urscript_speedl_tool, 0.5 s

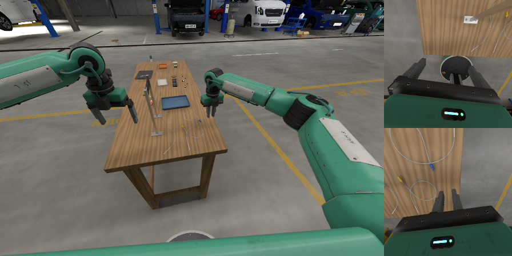R 106 449 575, 2 100 -6, 95 0 32, 20. L -273 312 366, 0 100 0, 100 0 6, 110. Camera 536, 0 69 72, 100 0 0

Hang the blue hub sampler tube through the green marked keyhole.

speedl(in_tool([0.099, -0.076, 0.023, 0.00, -0.03, -0.14]), a=5) # right
rq_move(209) # right
speedl(in_tool([-0.001, -0.002, 0.001, 0.00, 0.00, 0.00]), a=5) # left
rq_move(0) # left
